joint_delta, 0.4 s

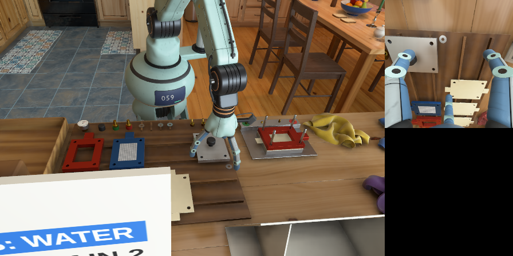R joints 1 35 91 1 46 41, 530 -6 109, -1 1 -100, 73 -68 -1, 142, tips 0 -79 147, 69 40 147, -68 39 147. Torso joints 279. Base. Camera 1040 -329 681, -70 32 -63, 38 92 5

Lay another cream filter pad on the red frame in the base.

R605552453513493194500t500501500i500500500m499500500 B500500500
